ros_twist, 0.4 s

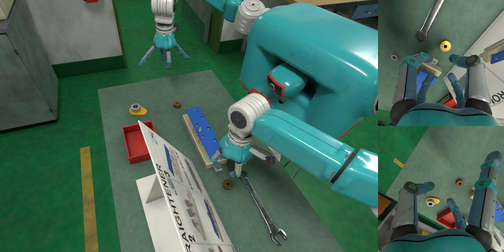R 357 -377 159, 0 -1 -100, 25 97 -1, 38, tips 0 -26 123, 92 0 112, 0 26 123, -96 0 109. L 415 88 97, 0 -1 -100, 43 90 -1, 46, tips 0 30 123, 29 0 123, 0 -29 123, -29 0 123. Base. Camera 724 286 640, -40 -53 -75, -83 56 5

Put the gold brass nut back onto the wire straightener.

right_twist: {linear: {x: 0.000, y: 0.000, z: 0.000}, angular: {x: 0.00, y: 0.00, z: 0.00}}
right_gripper: {position: 0.038}
right_thumb: {thumb_x: 0.000, thumb_y: 0.000, thumb_z: 0.000}
right_index: {index_x: 0.000, index_y: 0.000, index_z: 0.000}
right_middle: {middle_x: 0.000, middle_y: 0.000, middle_z: 0.000}
right_ring: {ring_x: 0.000, ring_y: 0.000, ring_z: 0.000}
left_twist: {linear: {x: 0.011, y: 0.052, z: -0.039}, angular: {x: -0.01, y: 0.00, z: 0.21}}
left_gripper: {position: 0.034}
left_thumb: {thumb_x: 0.000, thumb_y: -0.003, thumb_z: 0.000}
left_index: {index_x: -0.002, index_y: 0.000, index_z: 0.000}
left_middle: {middle_x: 0.000, middle_y: 0.003, middle_z: 0.000}
left_ring: {ring_x: 0.002, ring_y: 0.000, ring_z: 0.000}
cmd_vel: {linear: {x: 0.000, y: 0.000}, angular: {z: 0.000}}
